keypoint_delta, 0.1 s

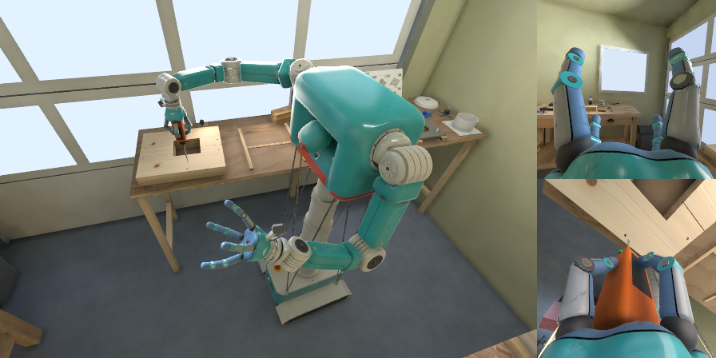R -365 646 929, -1 100 -1, 99 1 12, 35, tips 0 -24 122, 25 0 121, 0 24 121, -23 0 122. L -99 492 318, -86 -51 -7, 33 -65 69, 126, tips 0 73 123, 73 0 123, 0 -73 123, -73 0 123. Base. Camera 910, 2 70 71, 100 -3 0

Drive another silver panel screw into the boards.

R497509492513499500484499498t500530482i458500465m501458466r540500471 L501500501500499499499499499 B500500500
